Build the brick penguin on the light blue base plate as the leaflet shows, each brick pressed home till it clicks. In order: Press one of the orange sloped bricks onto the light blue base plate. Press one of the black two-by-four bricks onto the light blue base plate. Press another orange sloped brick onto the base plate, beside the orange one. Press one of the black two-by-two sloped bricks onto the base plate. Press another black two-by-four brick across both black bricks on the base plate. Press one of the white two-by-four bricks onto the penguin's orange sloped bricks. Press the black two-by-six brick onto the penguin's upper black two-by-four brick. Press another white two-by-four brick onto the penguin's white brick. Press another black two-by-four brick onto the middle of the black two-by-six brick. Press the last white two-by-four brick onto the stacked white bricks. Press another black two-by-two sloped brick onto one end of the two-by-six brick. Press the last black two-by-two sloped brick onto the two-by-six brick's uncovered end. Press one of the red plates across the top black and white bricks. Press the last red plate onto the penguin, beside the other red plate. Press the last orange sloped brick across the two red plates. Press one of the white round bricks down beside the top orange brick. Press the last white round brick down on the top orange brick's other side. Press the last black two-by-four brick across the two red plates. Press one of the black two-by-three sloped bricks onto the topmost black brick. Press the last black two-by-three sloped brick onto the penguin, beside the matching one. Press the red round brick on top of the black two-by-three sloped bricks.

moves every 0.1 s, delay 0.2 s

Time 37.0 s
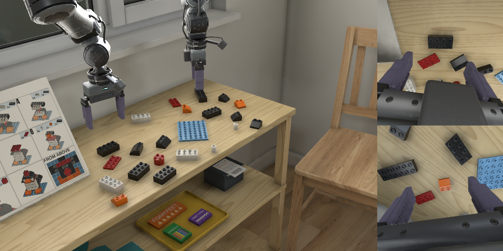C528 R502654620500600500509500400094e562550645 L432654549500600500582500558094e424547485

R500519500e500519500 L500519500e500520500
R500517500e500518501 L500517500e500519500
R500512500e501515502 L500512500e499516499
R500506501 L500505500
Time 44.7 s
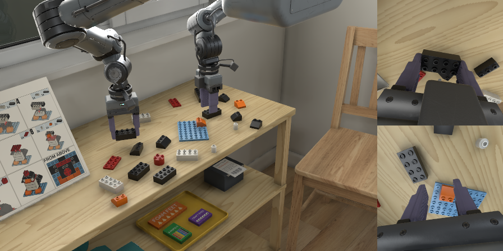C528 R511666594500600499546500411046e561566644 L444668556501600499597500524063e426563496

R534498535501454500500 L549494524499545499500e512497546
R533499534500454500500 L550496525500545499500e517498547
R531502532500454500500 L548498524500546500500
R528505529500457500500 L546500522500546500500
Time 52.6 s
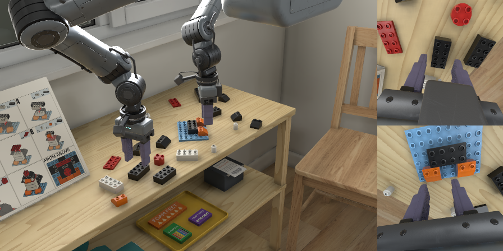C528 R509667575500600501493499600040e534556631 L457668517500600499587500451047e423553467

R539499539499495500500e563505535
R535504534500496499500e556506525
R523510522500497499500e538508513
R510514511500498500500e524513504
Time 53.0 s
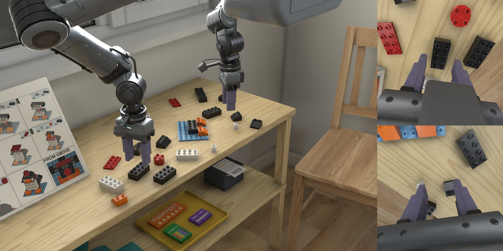C528 R530663594500600500483500599046e557552648 L458668517500600499587500451047e423553467

R503510504e512510500
hold
hold
hold
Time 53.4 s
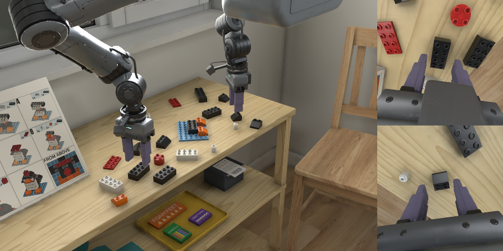C528 R535668599500600500481500598046e569556651 L458668517500600499587500451047e423553467

R500510500500499500500
R500520500500498500500
R500519500
R499514500500500500460
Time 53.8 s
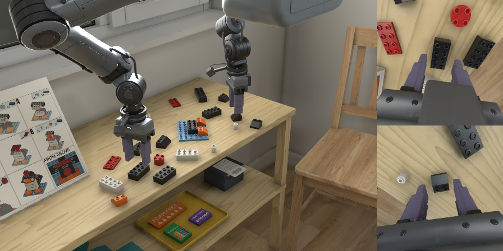C528 R535671599500600500480500598046e569557650 L458668517500600499587500451047e423553467

R499510500500500500460
R500507500500500500460
hold
R500500501500500500460
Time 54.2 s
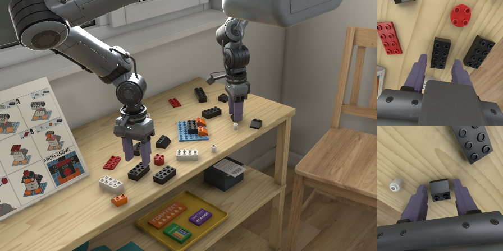C528 R534677599500600500479500598046e568561649 L458668517500600499587500451047e423553467

R500500500500500500469
R500500500
hold
hold
hold
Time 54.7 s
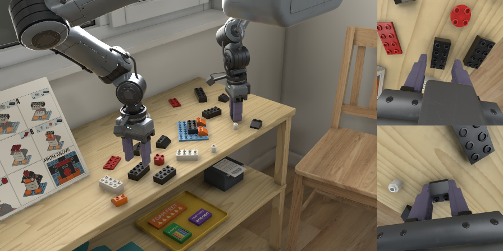C528 R534677599500600500479500598030e568562648 L458668517500600499587500451047e423553467

hold
R496489498
R488479494500501500500
R472479487500503500500
R456484479500504500500
R447488474500505500500
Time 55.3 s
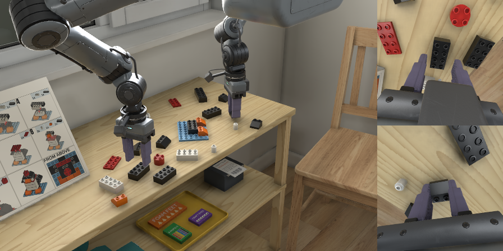C528 R532672598500600500480500598030e567560649 L458668517500600499587500451047e423553467

R446490474500505500500e452500472
R447493474501504500500e454500469
R447496475501504500500
R453503476500504500500
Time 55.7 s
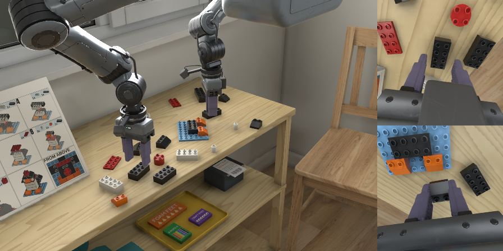C528 R510666588500600500487500599030e548560640 L457668517500600499587500451047e423553467

R462509481500504500500
R479515490
R494517497
R500511501
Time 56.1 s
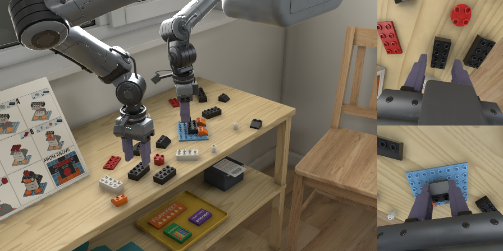C528 R491667580501600501492499600030e532563626 L457668517500600499587500451047e423553467

R501504501
hold
hold
hold
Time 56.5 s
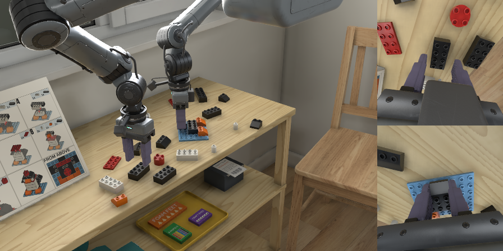C528 R487672578500600501494499600030e531565623 L458668517500600499587500451047e423553467

hold
R501502501 L500510500
R502505501 L500519501
R503505500 L501519501
R501503500 L500514500500500500460
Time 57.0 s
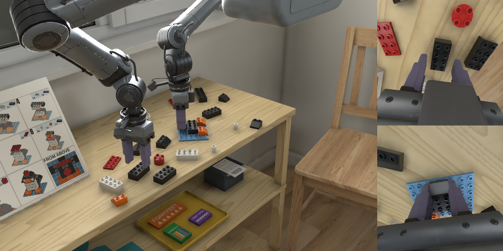C528 R487673578500600501494499600030e532565623 L457670517500600499587500451047e424554468

R500502500 L499509500500500500460
R500502500 L500506500500500500460
R500505500
R500508500 L500501500
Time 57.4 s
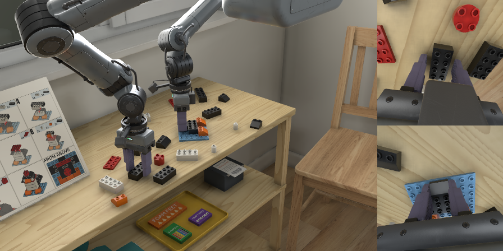C528 R488675578500600501494499600030e532566623 L457677517500600499587500451047e424558470

R500507500 L500500500500500500465
R500505500
R500505500500501500500
hold
hold
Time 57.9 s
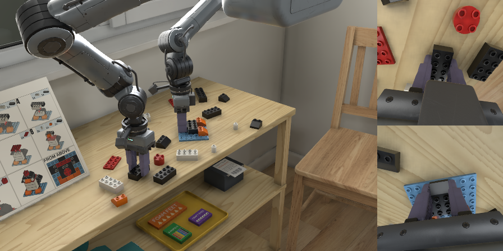C528 R488676578501600501494499600030e532567622 L458677518500600499587500451031e425558470

hold
R500503500
R500500500500500500510
hold
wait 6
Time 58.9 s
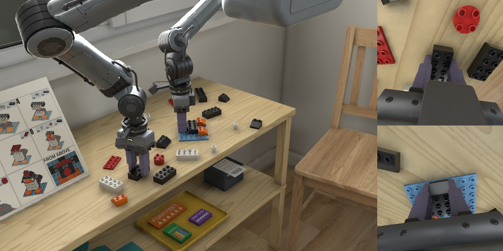C528 R488676578501600501494499600031e532567622 L458677517500600499587500451031e425558470

R500498500 L500498501500499500500
R500486500500502500500 L502488504500498500500
R501475505500506500500 L505477510500496500500e496491504
R506476526500518500500 L513475528500492500500e494497524
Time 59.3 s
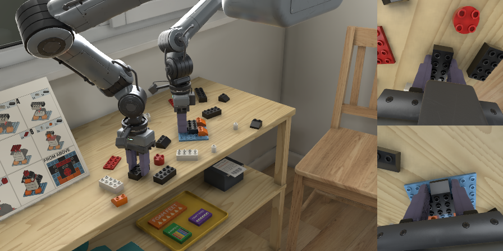C528 R488675578501600501495499600040e532567623 L458676518500600499588500452031e425558470

R512483549500532500500 L523478545500488500500e496507546
R516488562500537500500 L530483555499487500500e500513559
R515492561500535500500 L530487557499487500500e505514564
R514496559500534500500 L529491555499487500500e511513564
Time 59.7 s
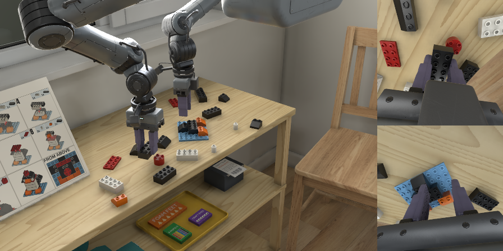C528 R492665593500600500529499596040e539562633 L466666532500600499594500465031e423558480

R514497559500534500500 L530493554500487500500e516511561
R515498560500534500500 L531496556500487500500
R515500560500534500500 L530499556500487500500e525506559
R514503555500532500500 L527503551500488500500e526500554
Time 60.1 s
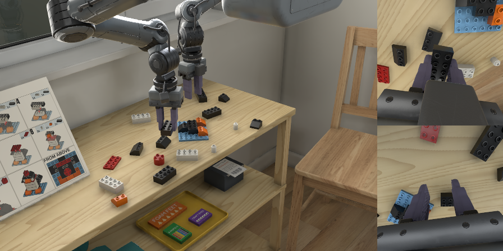C528 R499663620500600500574500567040e557560645 L480662556500600499599500484031e428563508

R511505547500529500500 L522507543500489500500e526502542
R507510530500522500500 L514513527500491500500
R503513514500514500500 L507516512500495500500
R501509503500507500500 L502511502
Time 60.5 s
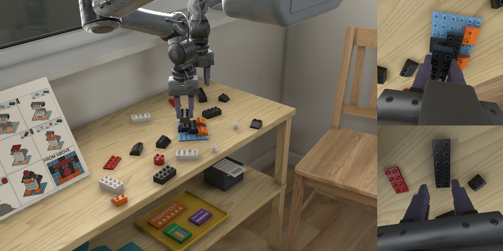C528 R506664643500600500597500525040e569559649 L492664577501600498600500502031e441565531

hold
R500500501
R500500501
L500500500
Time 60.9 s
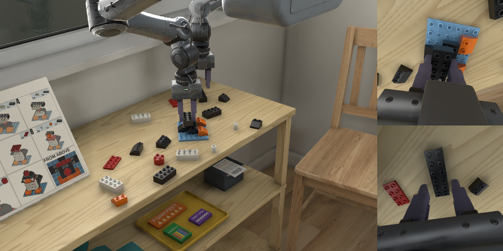C528 R506667644500600499599500516040e569561649 L493668579500600498600500505031e445568533

L499502500500499500500
L499505500
L500505499
L500503500
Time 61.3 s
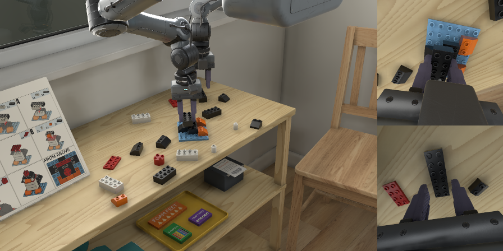C528 R506667645500600500599500516040e569561649 L492668579500600498600500506031e445568533

L500502500
L500503500
L500506500
L500509500
